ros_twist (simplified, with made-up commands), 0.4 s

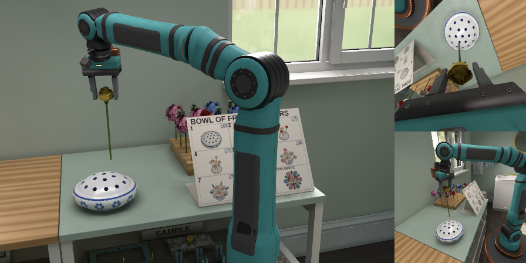R 432 411 1123, 16 -2 -99, 8 100 -1, 56. Base. Camera -901 121 1423, 95 0 -30, 0 -100 -1

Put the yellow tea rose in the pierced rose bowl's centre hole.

twist: {linear: {x: -0.017, y: 0.031, z: -0.051}, angular: {x: -0.01, y: -0.02, z: 0.02}}
gripper: {position: 0.053}
cmd_vel: {linear: {x: 0.000, y: 0.000}, angular: {z: 0.000}}
